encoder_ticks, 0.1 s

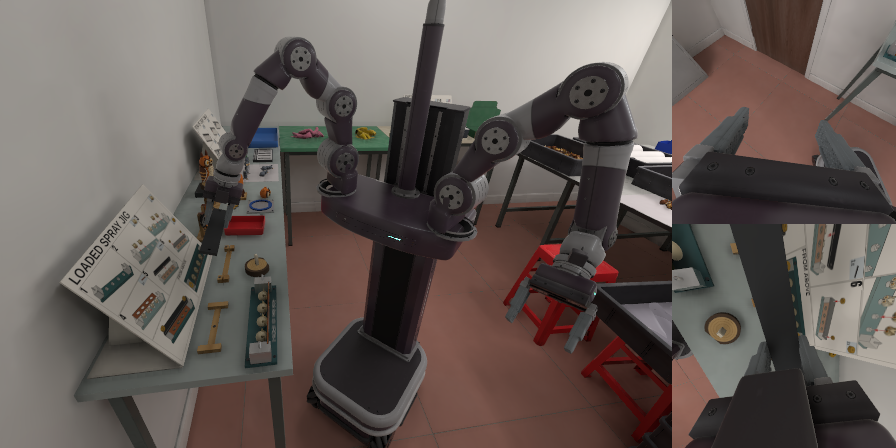R joints 30 4 30 113 -4 14 -72, 383 -378 177, 26 -17 -95, 68 -67 31, 41. L joints 82 22 14 131 76 50 7, 260 434 182, 73 -13 -67, -29 -95 -14, 94. Torso joints 708. Base. Camera 844 345 650, -71 -48 -51, -58 81 4
2388,2097,2392,3335,2004,2208,1227,41,2986,2293,2210,3537,2917,2617,2127,94,708,0,0,2048

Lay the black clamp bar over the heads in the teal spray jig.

2277,2110,2404,3341,2042,2187,1310,31,2986,2294,2210,3537,2916,2618,2127,94,708,0,0,2048
